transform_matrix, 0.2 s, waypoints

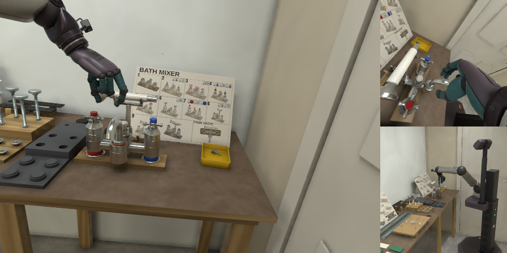R 550 84 224, 14 -2 -99, 14 -99 4, 40, tips 15 19 124, 24 74 125, 7 74 125, -10 40 66, -22 39 59. Base. Camera 35 -284 407, 90 23 -36, 29 -95 12
matrix: 0.981 0.135 0.142 0.550 0.140 -0.990 -0.022 0.084 0.137 0.041 -0.990 0.224; gripper: 0.040; thumb: 0.015 0.019 0.124; index: 0.024 0.074 0.125; middle: 0.007 0.074 0.125; ring: -0.010 0.040 0.066; little: -0.022 0.039 0.059
base: 0.000 0.000 0.000

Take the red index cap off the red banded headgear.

matrix: 0.946 -0.288 0.146 0.573 -0.278 -0.957 -0.086 0.144 0.165 0.041 -0.986 0.204; gripper: 0.041; thumb: 0.015 0.018 0.124; index: 0.024 0.075 0.126; little: -0.021 0.039 0.060
base: 0.000 -0.001 0.000
